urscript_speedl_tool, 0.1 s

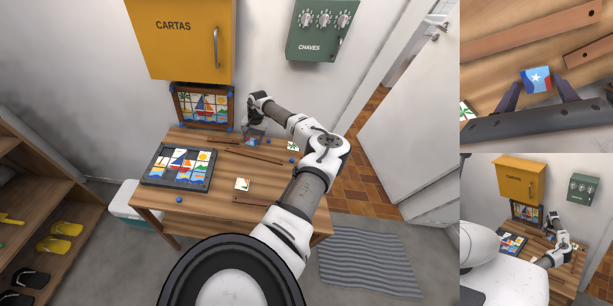R 111 608 610, 0 100 1, -93 0 36, 66. Base. Camera 631, 0 76 65, 100 0 0

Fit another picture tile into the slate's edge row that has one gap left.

speedl(in_tool([-0.001, -0.003, 0.010, 0.00, 0.00, 0.00]), a=5)
rq_move(102)
set_base([0.000, 0.000, 0.00])
